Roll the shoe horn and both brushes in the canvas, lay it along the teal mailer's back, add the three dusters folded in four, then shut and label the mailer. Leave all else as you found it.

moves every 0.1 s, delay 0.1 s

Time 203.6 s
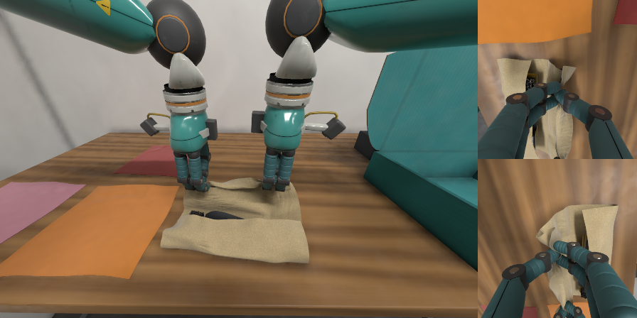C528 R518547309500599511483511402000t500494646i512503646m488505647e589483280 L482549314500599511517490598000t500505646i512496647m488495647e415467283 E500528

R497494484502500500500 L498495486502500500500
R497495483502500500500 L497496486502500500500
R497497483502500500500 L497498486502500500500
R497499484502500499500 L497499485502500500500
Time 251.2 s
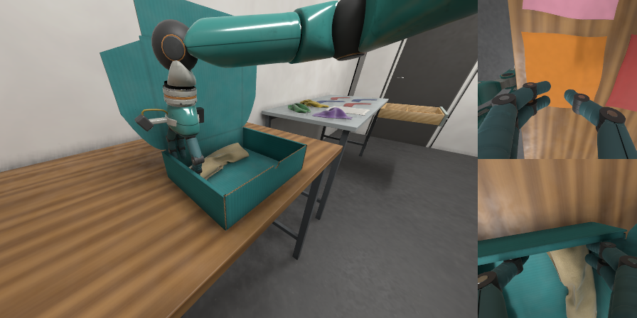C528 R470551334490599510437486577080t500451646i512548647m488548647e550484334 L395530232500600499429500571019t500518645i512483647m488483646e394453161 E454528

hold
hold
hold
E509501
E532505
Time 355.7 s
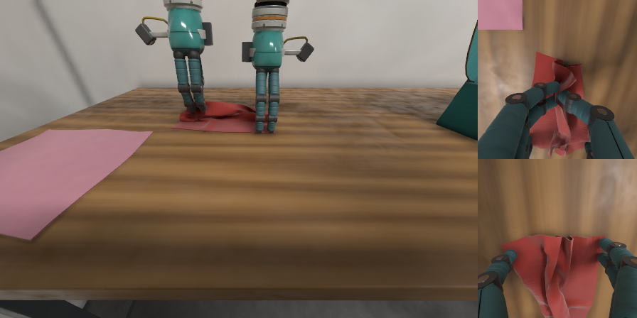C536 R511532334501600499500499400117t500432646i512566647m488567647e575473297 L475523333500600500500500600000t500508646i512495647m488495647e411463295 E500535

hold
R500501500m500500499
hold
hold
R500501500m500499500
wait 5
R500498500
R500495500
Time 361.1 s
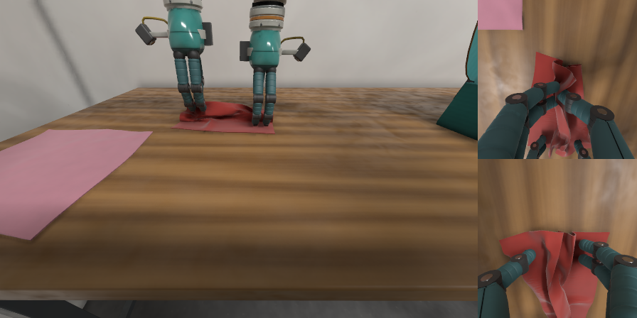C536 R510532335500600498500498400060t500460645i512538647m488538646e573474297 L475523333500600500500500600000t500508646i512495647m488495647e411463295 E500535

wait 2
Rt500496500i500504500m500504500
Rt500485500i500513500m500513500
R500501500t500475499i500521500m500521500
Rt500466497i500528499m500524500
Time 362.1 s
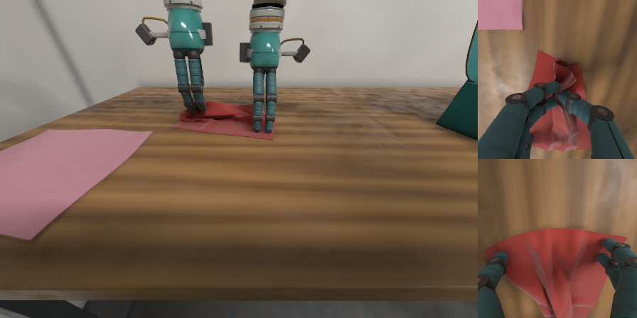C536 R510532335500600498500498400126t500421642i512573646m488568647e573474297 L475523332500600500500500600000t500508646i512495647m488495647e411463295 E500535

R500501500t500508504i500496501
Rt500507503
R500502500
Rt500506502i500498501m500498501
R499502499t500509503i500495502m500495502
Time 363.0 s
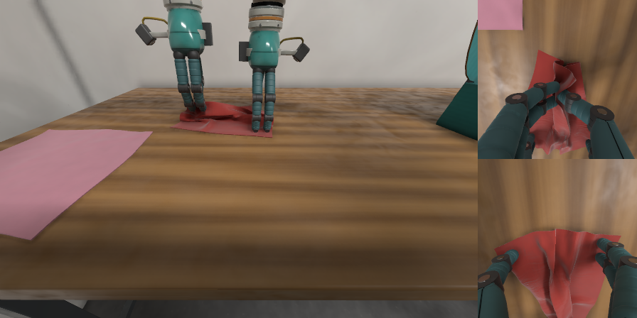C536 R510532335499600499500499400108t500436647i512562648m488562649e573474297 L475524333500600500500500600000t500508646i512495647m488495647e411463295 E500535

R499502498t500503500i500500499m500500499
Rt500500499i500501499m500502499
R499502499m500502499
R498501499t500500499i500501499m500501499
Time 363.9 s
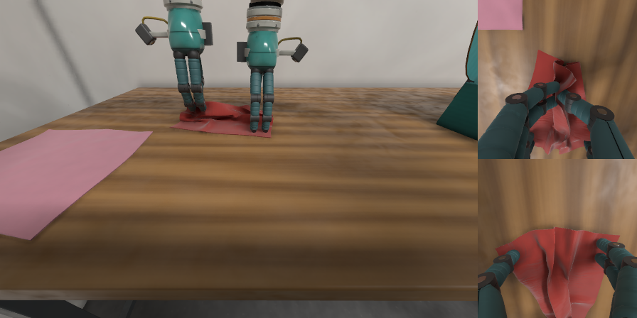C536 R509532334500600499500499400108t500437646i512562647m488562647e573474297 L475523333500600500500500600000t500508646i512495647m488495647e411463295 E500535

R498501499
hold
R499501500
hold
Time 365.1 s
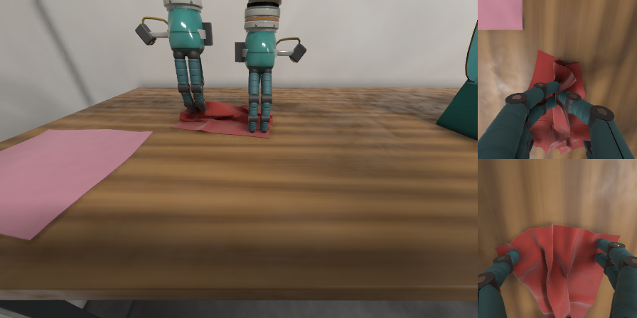C536 R508532334500600499500499400108t500437646i512562647m488562647e572474297 L475523333500600500500500600000t500508646i512495647m488495647e411463295 E500535

R500491500t500496500i500504500m500504500 L500496500
R500492499t500493500i500506500m500506500 L500497500
R500495500
hold
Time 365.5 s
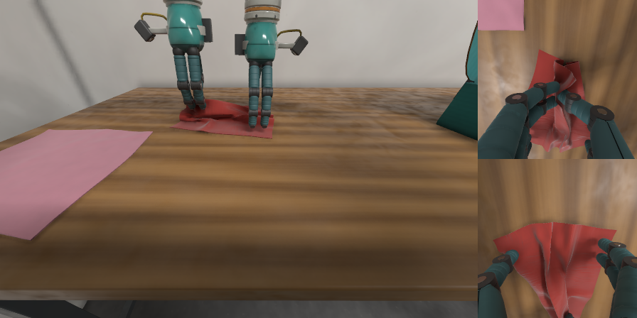C536 R508529334500600499500499400115t500434646i512566647m488566647e572472297 L475522332500600500500500600000t500508646i512495647m488495647e411462295 E500535

hold
hold
R500499500t500506500i500496500m500497500 L500499501
R500498500t500512500i500489500m500489500 L500497501
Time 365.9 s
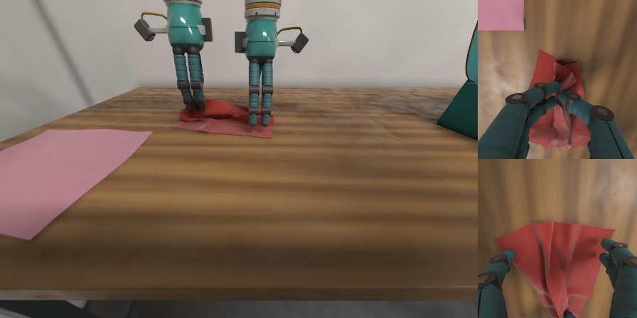C536 R508528334500600499500499400120t500431646i512568647m488568647e572472298 L475522333500600500500500600000t500508646i512495647m488495647e411462295 E500535

R501497501i500489500 L500495500
R501496501499500500500t500508499i500489499m500490499 L500494500
R501496501t500505499i500489499m500490499 L500494501
R501497501t500504500i500489500m500490500 L500494501
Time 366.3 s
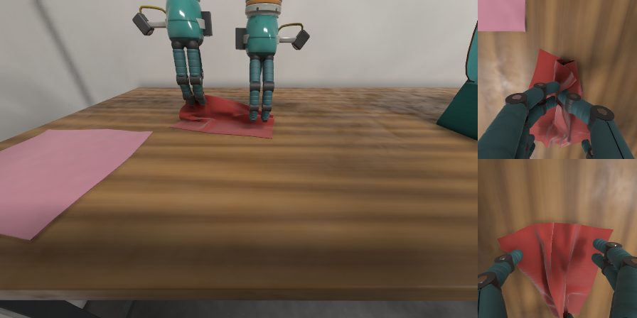C536 R508527334500600498500498400094t500443646i512554646m488555647e572471298 L475519333500600500500500600000t500508646i512495647m488495647e411461295 E500535

R501497501t500505500i500488500m500488500 L500494501
R501496501t500507500i500487500m500488500 L500494501
R501497501t500508500i500488500m500488500 L500495501
R501498501499500499500t500509500i500488500m500488500 L500496500
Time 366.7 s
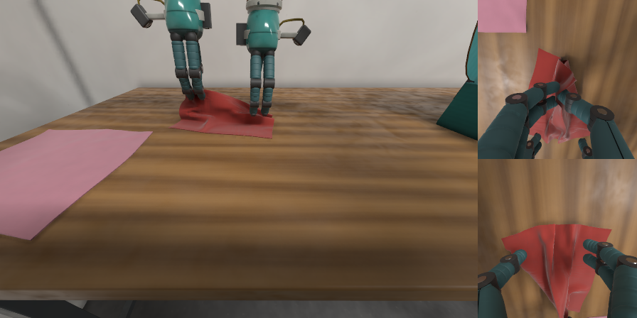C536 R509525335500600498500498400073t500450646i512540646m488541647e572471298 L475517333500600500500500600000t500508646i512495647m488495647e411460295 E500535

Rt500509500i500488500m500488500
R500500500500500500500t500508500i500488500m500488500
Rt500509500i500490500m500489500
Rt500512500i500495500m500495500
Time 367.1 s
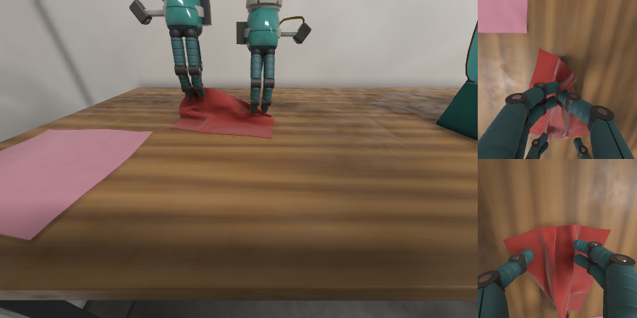C536 R509525335500600497500497400050t500460646i512527647m488528647e572470298 L475516333500600500500500600000t500508646i512495647m488495647e411459295 E500535

Rt500512500i500496500m500495500
Rt500512500i500498500
Rt500505499i500494499m500493499
Rt500503500i500499500m500499500
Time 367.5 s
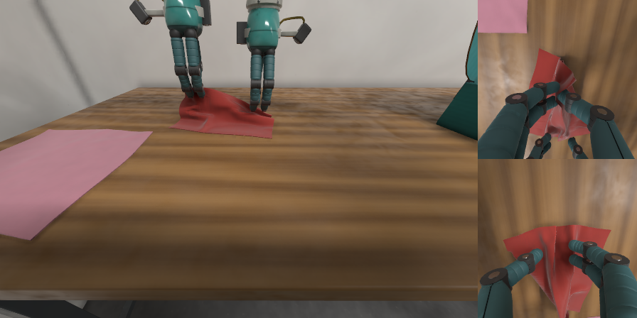C536 R509525335500600497500497400034t500472646i512523646m488524647e572470298 L475516333500600500500500600000t500508646i512495647m488495647e411459295 E500535

Rt500505499i500496499m500496499
Rt500502500i500502500m500502500
hold
hold
hold
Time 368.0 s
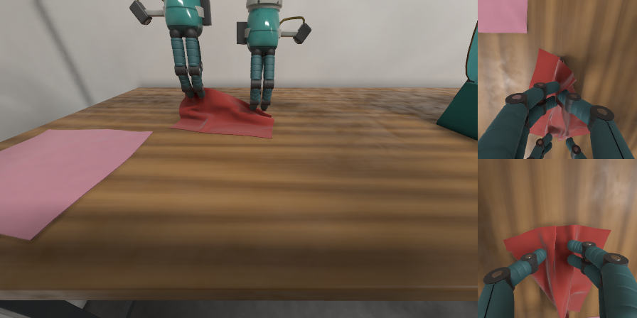C536 R509525335500600497500497400030t500476645i512523646m488523646e572470298 L475516333500600500500500600000t500508646i512495647m488495647e411459295 E500535

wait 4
R500502500 L501501501
R500504500 L501502501
R499507500 L500503500
R499509500 L500504500
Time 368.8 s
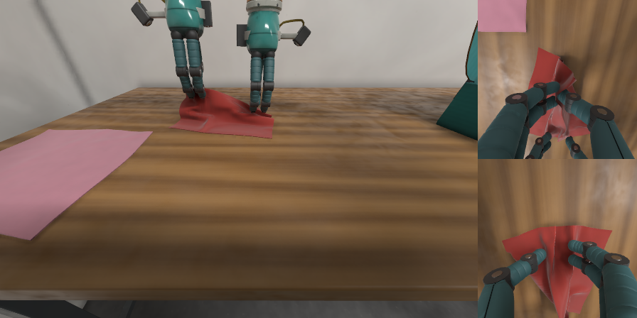C536 R509527335500600497500497400030t500476645i512523646m488523646e572471298 L475517333500600500500500600000t500508646i512495647m488495647e411460295 E500535

R500510500 L501505500
R500509501 L501505501
R500507501 L500503501
R500505500 L500502500
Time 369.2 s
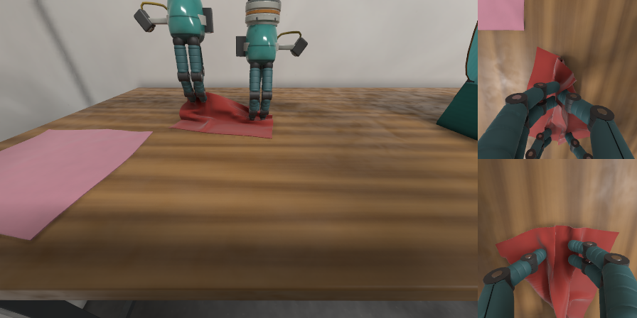C536 R508530335500600497500497400030t500476645i512523646m488523646e571473297 L476519334500600500500500600000t500508646i512495647m488495647e412461295 E500535

hold
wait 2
R500501500
R500502500
R500502500
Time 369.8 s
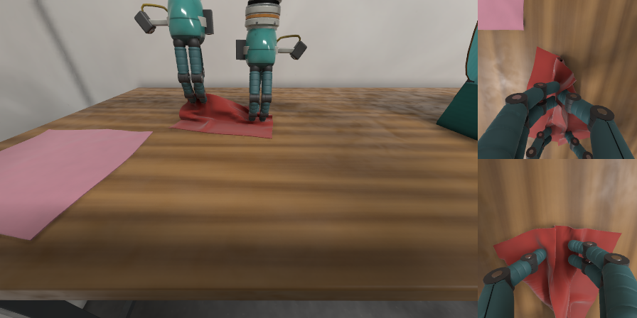C536 R508531335500600497500497400030t500476645i512523646m488523646e571474297 L476519334500600500500500600000t500508646i512495647m488495647e412461295 E500535

R500502500
R500503500
hold
R500503500
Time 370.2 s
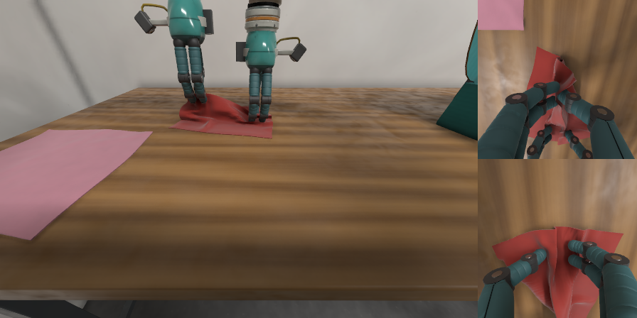C536 R508532335500600498500498400029t500477645i512523646m488523646e571474297 L476519334500600500500500600000t500508646i512495647m488495647e412461296 E500535

Rt500500501
hold
Rt500499501
hold
R500503499
hold
Rt500504500i500496500m500496500
hold
R500502499m500496500
Rt500504500i500496500m500496500
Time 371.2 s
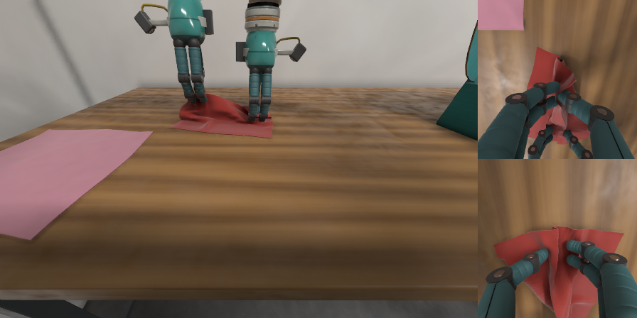C536 R508532335500600498500498400023t500480645i512520646m488520646e571474297 L476519334500600500500500600000t500508646i512495647m488495647e412461296 E500535

Rt500504500i500496500m500496500
Rm500496500
Rt500504500i500496500m500496500
Rt500504500i500496500m500496500
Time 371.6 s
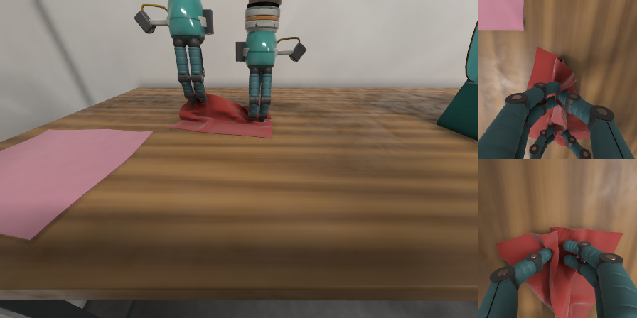C536 R508532335500600498500498400016t500483645i512516646m488516646e571474297 L476519334500600500500500600000t500508646i512495647m488495647e412461296 E500535

R501503500m500496500
Rt500503500i500496500m500496500
Rt500503500i500496500m500496500
R500502499t500503501m500495500
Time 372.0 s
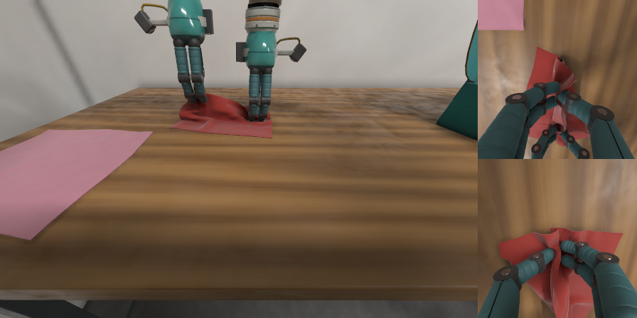C536 R508532335500600498500498400008t500487645i512512646m488512647e571474297 L476519334500600500500500600000t500508646i512495647m488495647e412461296 E500535

Rt500503501i500496500m500495500
Rt500504501i500496501m500495500
Rt500501500i500496500m500494499
Rt500500499i500495500m500493499
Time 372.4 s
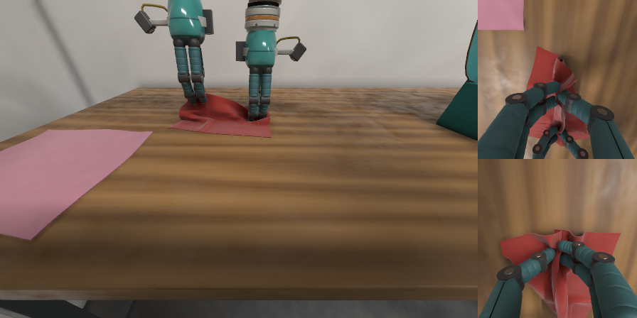C536 R508531335500600498500498400004t500488646i512508647m488510648e571474297 L476519334500600500500500600000t500508646i512495647m488495647e412461296 E500535

Ri500494500m500497499
R501502500
Rt500501500i500495500
Rt500510496i500494496m500490496
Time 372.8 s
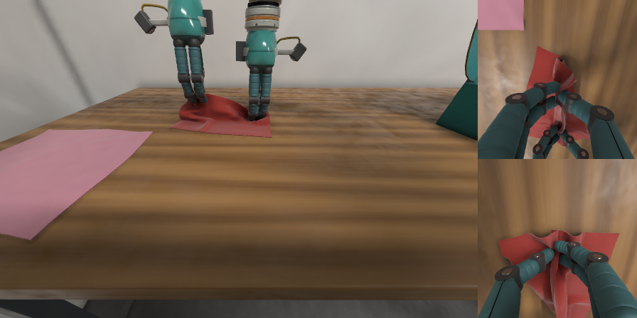C536 R508532335500600497500497400003t500487646i512503647m488509648e571474297 L476519334500600500500500600000t500508646i512495647m488495647e412461296 E500535

Rt500518492i500488493m500483493
R500502500t500525487i500484490m500478489
R500502500
R500502500
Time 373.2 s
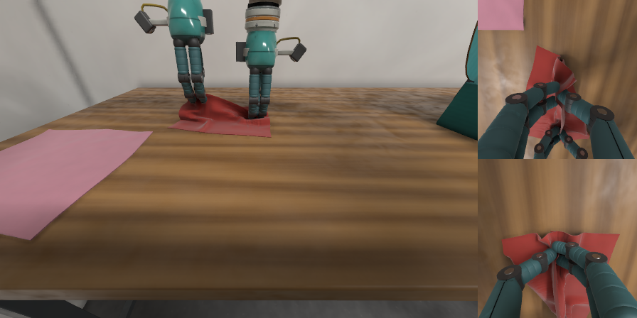C536 R508532335500600497500497400000t500491644i512500645m488505646e571474297 L476519334500600500500500600000t500508646i512495647m488495647e412461296 E500535

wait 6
R500503500
hold
R500502500
hold
hold
hold
R500499500
R500496500 L500499501
R500491499501501500500 L500497500
R500486499m500483491 L500496500
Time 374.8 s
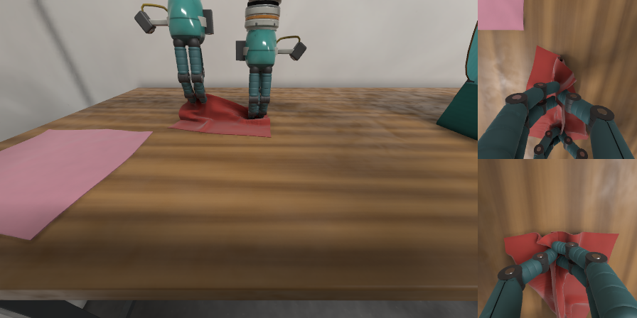C536 R508531335500600497500497400000t500492644i512500645m488504646e572473298 L476519334500600500500500600000t500508646i512495647m488495647e412461296 E500535

R500483499501500500500 L499494500501500500500
R500482499 L499493500
R500481498501500501500 L499492500501500500500
R500481498502500501500 L500491500
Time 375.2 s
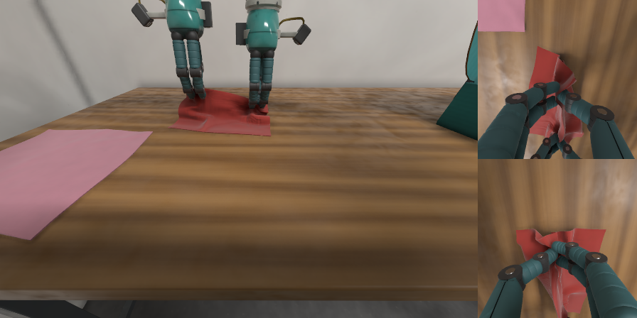C536 R508524334500600499499499400000t500492644i512500645m488504646e572470298 L475517334500600501500499600000t500508646i512495647m488495647e411460295 E500535

R500481498502500500500 L500490499501500500500
R500481498 L500489499502500500500
R500481497502500500500 L500488499
R500481497 L500486499501500500500
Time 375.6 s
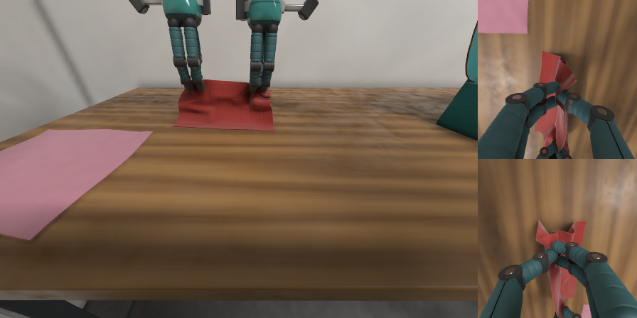C536 R508516334500600501499501400000t500492644i512500645m488504646e573467298 L475512333500600503500497600000t500508646i512495647m488495647e410457295 E500535

R500481497502500500500 L499485499501500500500
R501482497502500500500 L499484499502500500500
R501484497502500500500 L500485499
R500485497 L500486498501500501500
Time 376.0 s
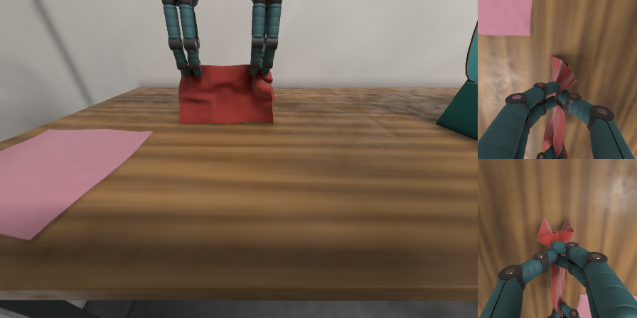C536 R509507332500600505499505400000t500492644i512500645m488504646e574463298 L475506333500600505500495600000t500508646i512495647m488495647e410454295 E500535

R500489498501500500500 L500490499
R500493499 L500493499
R500497499 L500496500
hold
